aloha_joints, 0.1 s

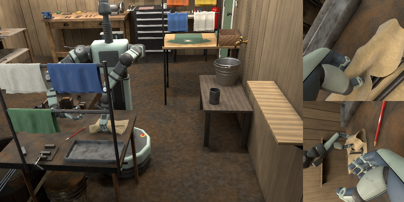R joints 54 56 56 75 -59 -54 38, 395 -198 812, -21 87 45, 65 47 -60, 39, tips 13 14 104, 18 65 105, 3 66 105, -11 66 102. L joints 102 -8 36 82 33 10 -7, 521 -13 739, -15 4 -99, -97 19 16, 1, tips 14 -33 103, 18 -47 105, 3 -47 105, -10 -50 102. Torso joints 692. Base. Camera 1969 364 1724, -88 -3 -47, -1 100 -4
[1.778, -0.144, 0.636, 1.440, 0.573, 0.176, -0.120, 0.01, 0.014, -0.033, 0.103, 0.018, -0.047, 0.105, 0.003, -0.047, 0.105, -0.010, -0.050, 0.102, 0.936, 0.979, 0.969, 1.309, -1.034, -0.949, 0.668, 0.49, 0.013, 0.014, 0.104, 0.018, 0.065, 0.105, 0.003, 0.066, 0.105, -0.011, 0.066, 0.102, 0.692, 0.000, 0.000, 0.000]

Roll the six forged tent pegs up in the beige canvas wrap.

[1.782, -0.141, 0.642, 1.428, 0.579, 0.126, -0.129, 0.15, 0.013, -0.026, 0.105, 0.018, -0.053, 0.106, 0.003, -0.052, 0.106, -0.010, -0.052, 0.102, 0.936, 0.979, 0.969, 1.310, -1.034, -0.949, 0.668, 0.49, 0.013, 0.014, 0.104, 0.018, 0.065, 0.105, 0.003, 0.066, 0.105, -0.011, 0.066, 0.102, 0.692, 0.000, 0.000, 0.000]
